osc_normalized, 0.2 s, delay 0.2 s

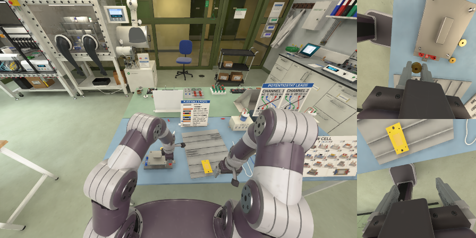R 289 -263 186, 1 0 -100, 0 -100 0, 94. L 414 51 128, 0 0 -100, 100 7 0, 25. Base. Camera 25 -2 868, 72 -1 -69, -1 -100 0

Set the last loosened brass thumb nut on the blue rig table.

[0.000, 0.000, 0.000, 0.000, 0.000, 0.000, -1.00, -0.007, -0.123, -0.097, -0.005, 0.002, -0.619, 0.59, 0.000, 0.000, 0.000]
